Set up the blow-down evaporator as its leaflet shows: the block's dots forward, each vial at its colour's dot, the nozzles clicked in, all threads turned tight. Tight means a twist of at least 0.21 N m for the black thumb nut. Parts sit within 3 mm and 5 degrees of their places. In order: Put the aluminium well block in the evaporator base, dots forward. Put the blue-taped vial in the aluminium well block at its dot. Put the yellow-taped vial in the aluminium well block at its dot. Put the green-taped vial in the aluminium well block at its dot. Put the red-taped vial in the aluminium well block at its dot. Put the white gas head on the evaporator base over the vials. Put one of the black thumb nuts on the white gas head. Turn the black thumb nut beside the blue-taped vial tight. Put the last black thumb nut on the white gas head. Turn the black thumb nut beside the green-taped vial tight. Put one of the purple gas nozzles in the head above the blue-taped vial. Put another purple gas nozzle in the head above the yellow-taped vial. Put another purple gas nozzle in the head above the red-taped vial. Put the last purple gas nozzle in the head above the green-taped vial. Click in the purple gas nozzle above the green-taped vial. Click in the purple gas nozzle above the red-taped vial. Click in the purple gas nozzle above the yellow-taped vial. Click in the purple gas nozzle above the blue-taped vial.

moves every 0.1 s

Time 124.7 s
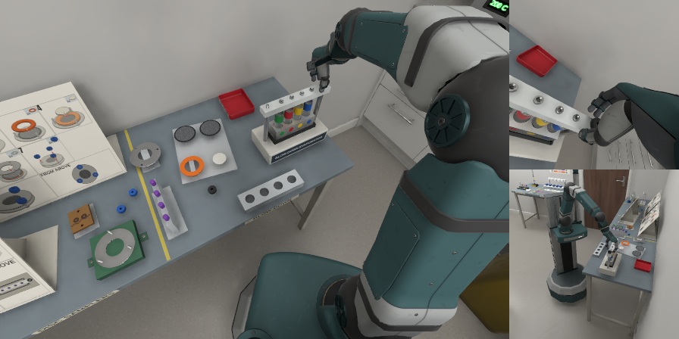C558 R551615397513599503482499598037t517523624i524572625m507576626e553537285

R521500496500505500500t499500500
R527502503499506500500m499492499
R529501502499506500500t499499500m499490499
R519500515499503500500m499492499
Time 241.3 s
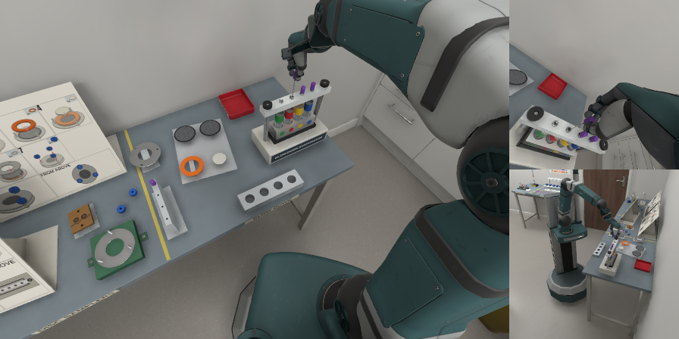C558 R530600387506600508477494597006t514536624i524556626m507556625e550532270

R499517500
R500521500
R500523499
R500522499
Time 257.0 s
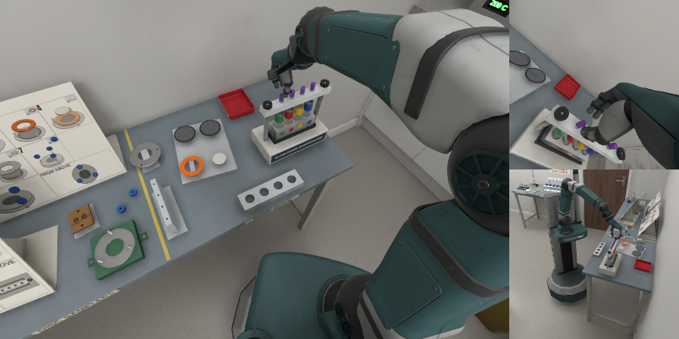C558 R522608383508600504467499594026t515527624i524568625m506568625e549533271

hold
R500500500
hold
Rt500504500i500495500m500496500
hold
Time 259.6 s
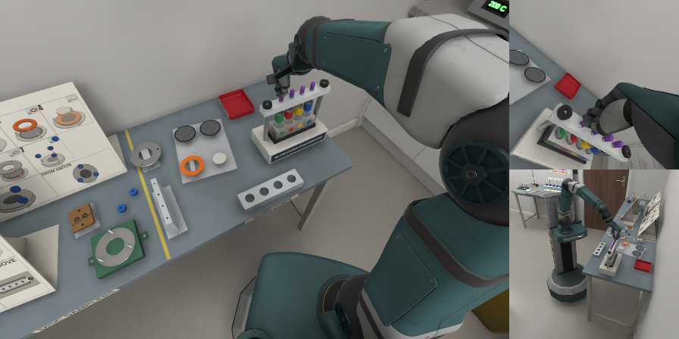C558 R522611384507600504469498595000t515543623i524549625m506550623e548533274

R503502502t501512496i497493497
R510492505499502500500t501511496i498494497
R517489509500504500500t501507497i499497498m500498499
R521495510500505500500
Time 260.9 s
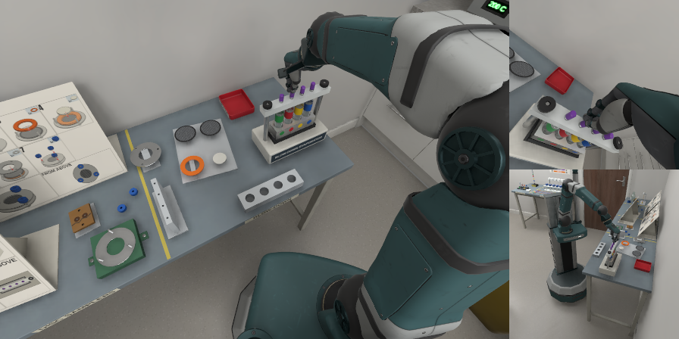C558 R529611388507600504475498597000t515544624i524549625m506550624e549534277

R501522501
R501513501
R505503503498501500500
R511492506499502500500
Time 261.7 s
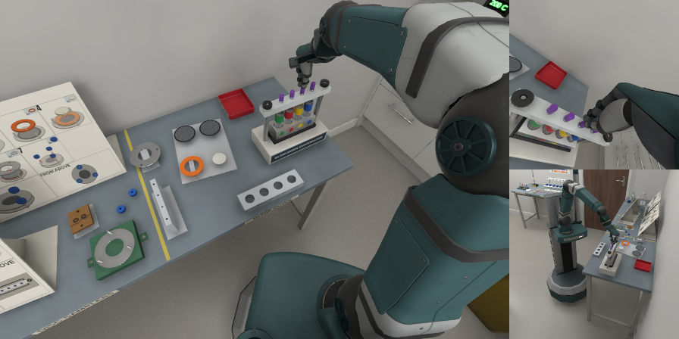C558 R537610391508600501481500598000t515542624i523548625m506550624e550534277

R503520501t501508498i499498499m500497499
R501523499t502510497i499497499m500497500
R501526500t502511496m500497499
R501526500t502511496
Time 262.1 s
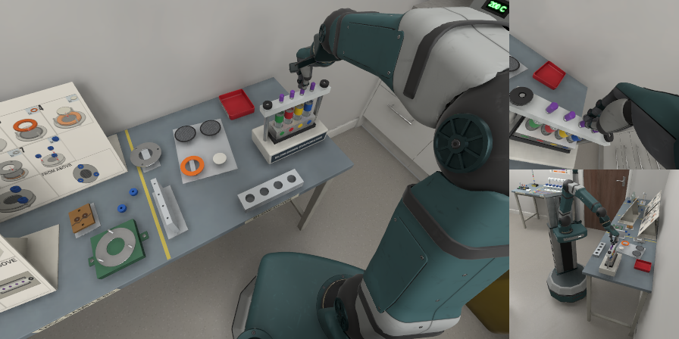C558 R538611393508600504481497598000t515543624i523548625m507550623e550535280

Rt502513495i498495498m499496499
Rt502516494i498494497m499494499
hold
R501521501t503517493i498493497m499493498
R501512500t503519493
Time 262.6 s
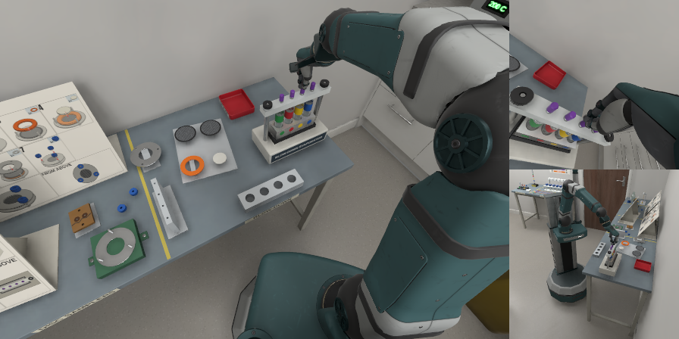C558 R538611392508600504481498598000t514543624i523547625m506549623e551535279

R504502502
R510491507499502500500t503517493
R517488510500503500500t502513495i498495498m501495498
R521495510500504500500t502512495i499496498m501496498
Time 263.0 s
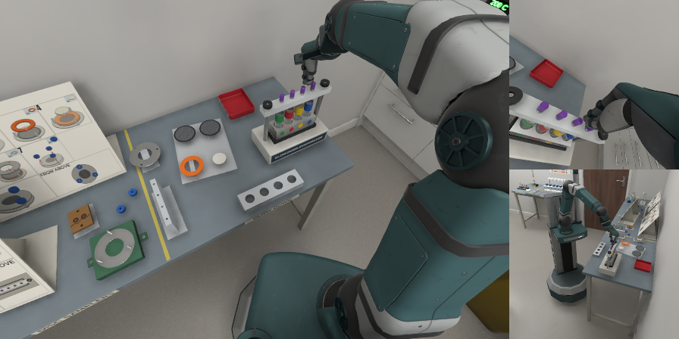C558 R541608393508600501483500599000t514544624i523548625m505549624e551535279

R516508508500504500500t503513495m500495498
R509517505t502512495i499497498m499496498
R503520501t502510497i499498499
R501523499t502513495i498497498
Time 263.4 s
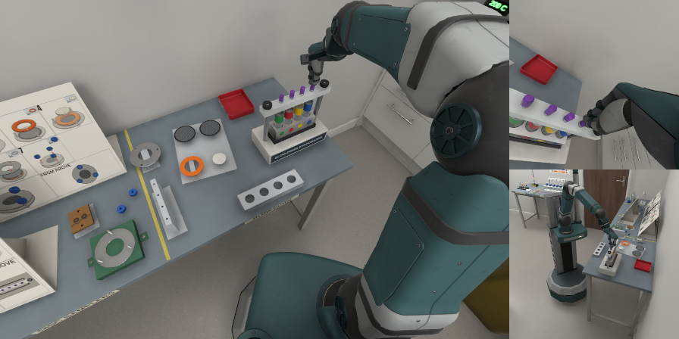C558 R545611396508600502487499599000t514544624i523548625m505548623e552536282

R500526501t503518493i498494497m500494497
Rt503521491i497492496m500492496
R500525501t504523489i497490495m500491496
Rt503521491i497491496m499492497
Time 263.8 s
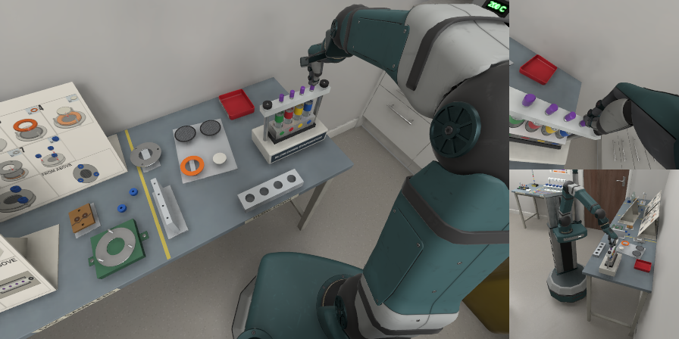C558 R546611397508600503487498599000t515545624i523548625m507548623e552536283

Rt502518492i498493496m498494497
R500521501t502515494i498494497m498495498
R500514502t504526488i496487494m499490495
R500503503498499499500t504530484i495484492m499487493
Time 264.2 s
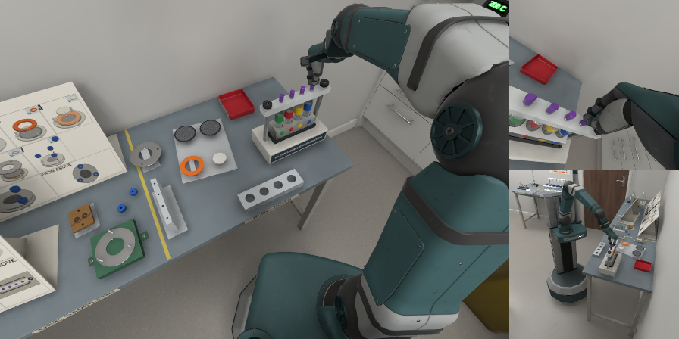C558 R546611396508600502487499599000t515546623i525549625m506548624e552536282

R499491502499497498500t504530483i493482492m499487492
R499486503501494496500t504530482m499488492
R501489502502491494500t502517492i497490496m500494497
R500497500501491493500t501510496i498495497m500498499
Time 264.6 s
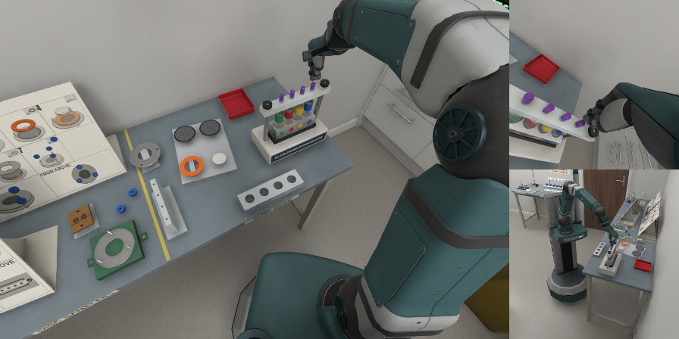C558 R546607396513599503479500598000t516548623i524548625m506546623e551535280

R499501500501493495500t501508497i498495498
R499501501501496497500t501506498i498496498m500500499
Rt500496500i499504500m501507501
Rt499485501i500511500m501515502
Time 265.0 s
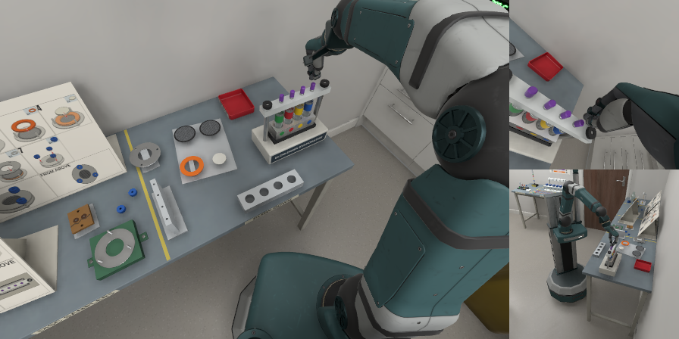C558 R546608396518598505472500596000t516548623i524552626m506549623e551535280

Rt499481502i501513501m501517502
Rt499483502i501511500
Ri499505499
hold
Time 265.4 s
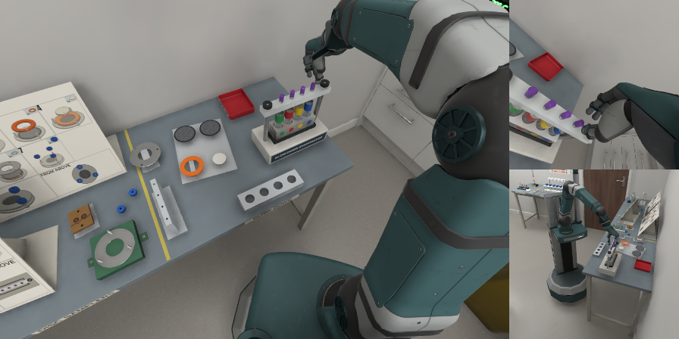C558 R546608396518598505472500596021t515529625i525565626m507565625e552535280

hold
hold
hold
R500504499
R500510499
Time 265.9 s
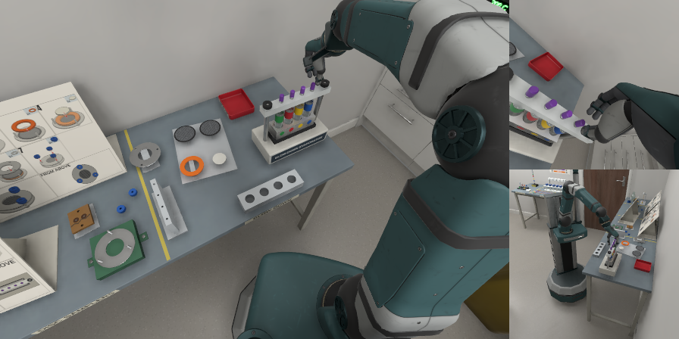C558 R546609396518598505472500596022t515528625i523565625m507566625e551535280

R500514500
R500515501
R500512500
hold
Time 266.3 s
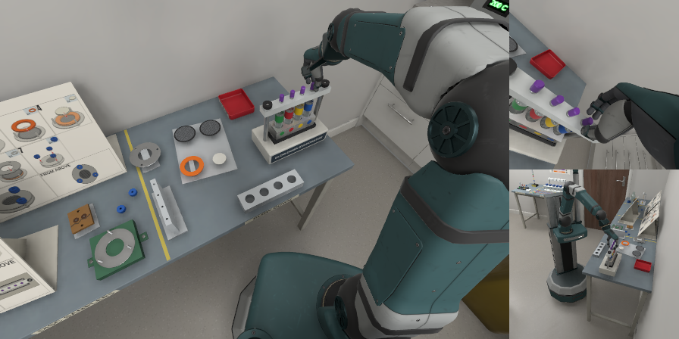C558 R546614396518598505472500596022t515528625i523565625m507566625e551536282

R500502500
hold
hold
Rt500506500i500496501m500495500
hold
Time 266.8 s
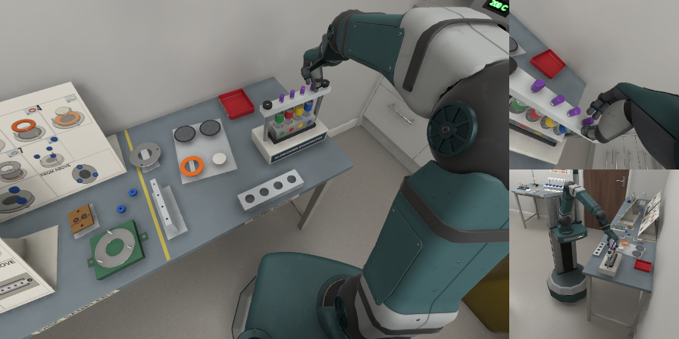C558 R546614396518598505472500596020t515529625i523564625m507565625e551536282

Rt500506500i500495500m500495500
Rt500506500i500493500m500495500
Rt500501500i500494500m500495500
Ri500494500m500495500
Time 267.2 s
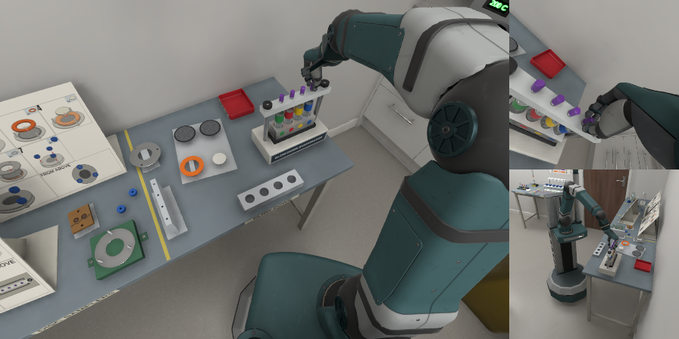C558 R546614396518598505472500596009t515534625i524558626m507558625e551536282

Ri500498499m500495500
Rm500494500
Rt500506499i500496499m500499499
Rt500510497i499493498m499498498
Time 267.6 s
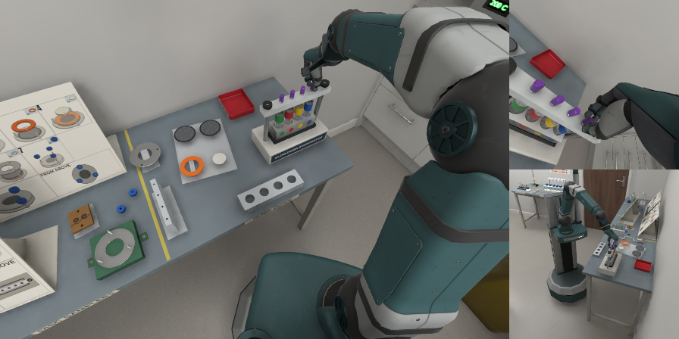C558 R546614396518598505472500596007t515533625i524556626m507554626e551536282

R500499499t500509498i499494499
R500496500
R500494500
Ri498494498
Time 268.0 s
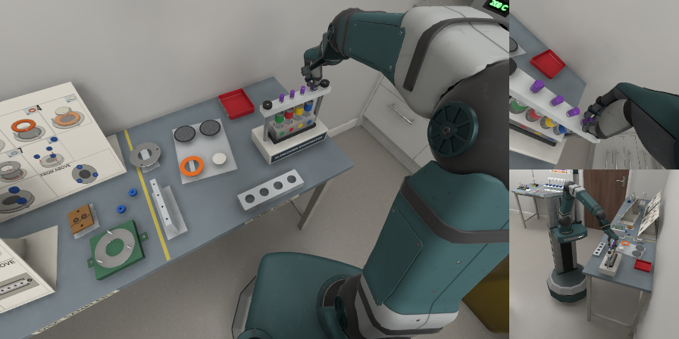C558 R546614396518598505472500596006t515535625i525556627m506555625e551536282

Rt501509497
Ri498493497m500497498
hold
Rt500505499i499496499m500499500
Rt500500501i500500501m500500501
Rt500498500i500502500m500503500
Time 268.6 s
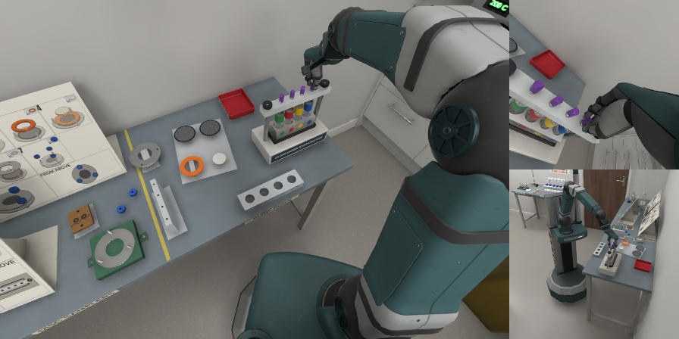C558 R546613396518598505472500596007t515534625i524556627m506555626e551536282

Rt500496500i500504500m500505500
Rt500491499i499512499m500511500
Rt500493499i499511499m500508500
Rt500498499i500506499m500505500
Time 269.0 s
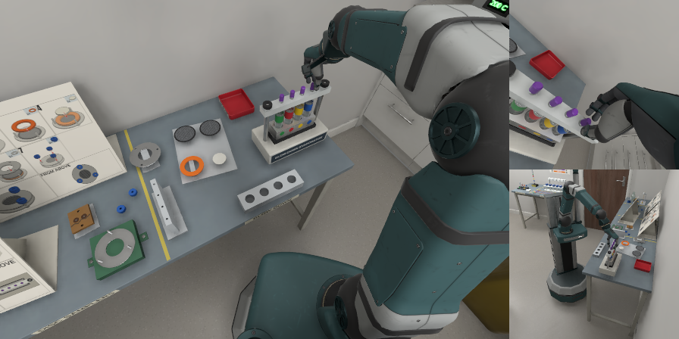C558 R545613396518598505472500596023t515527625i524566626m506564625e551536281

Ri500500499
R500496500t500502500
R500488500
R500479496500499499500t500489500i500511500m500512500
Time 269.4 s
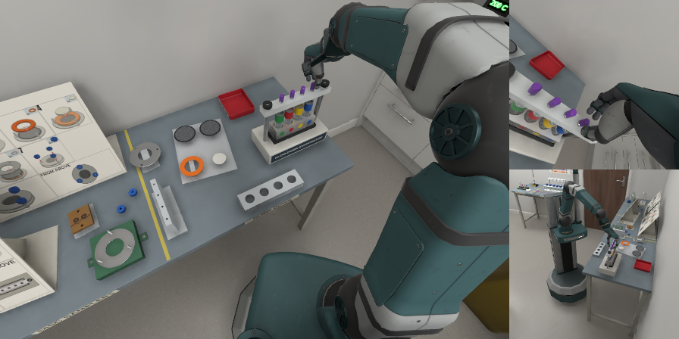C558 R545611396518598505472500596023t515528625i524566625m506565625e551535281

R501472490501497498500t500480500i500520500m500521500
R501472479502495496500m500518500
R501479463503492494500
R501485452503489492500
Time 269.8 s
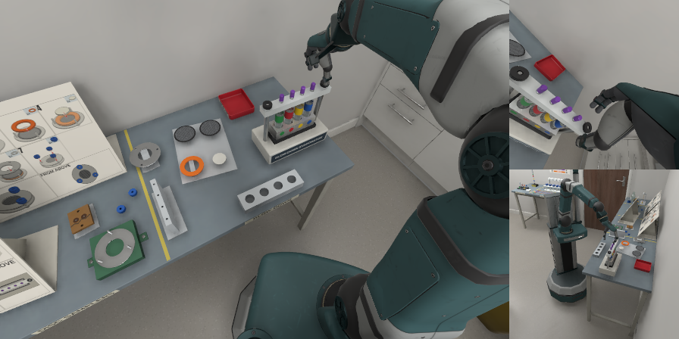C558 R546600387523597510465499594061t515509625i524585625m506585626e552532269

R501487449503488491500
R501489453503489491500
R501491461502491493500
R501494471501493495500
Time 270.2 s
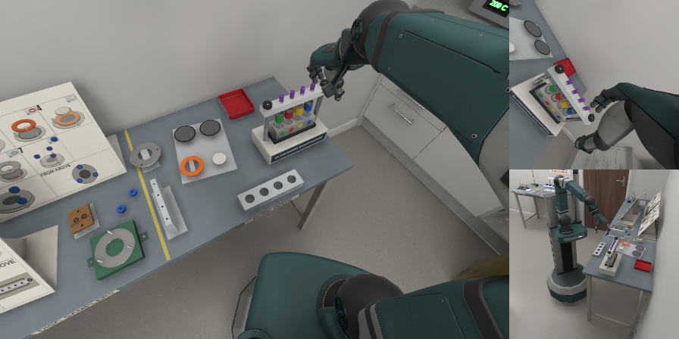C558 R547595368532593519451499587063t515508624i524586625m506585625e553531248

R500497483501496497500
R500499492
R500499497
hold
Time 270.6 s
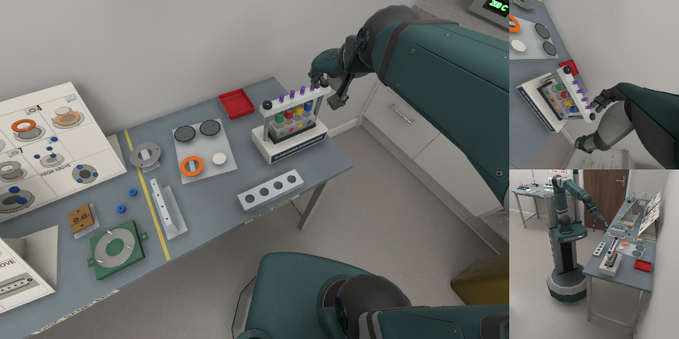C558 R547594363534592521448499585063t515508624i524586625m506585625e553531242

hold
hold
hold
hold
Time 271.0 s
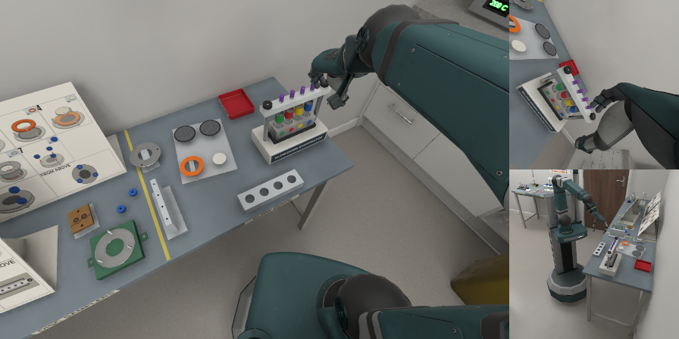C558 R547594363534592521448500585063t515508624i524586625m506585625e553531242

hold
hold
hold
hold
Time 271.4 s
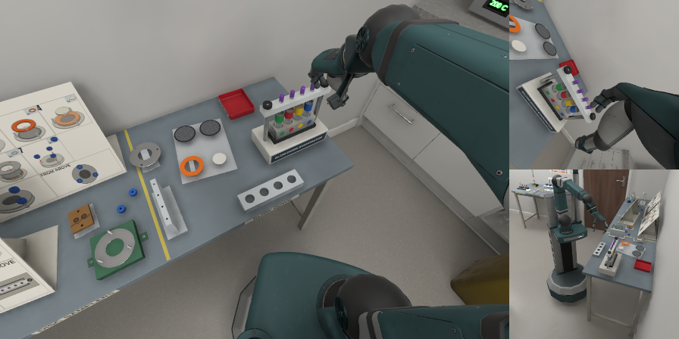C558 R547594363534592521448500585063t515508624i524586625m506585625e553531242

done
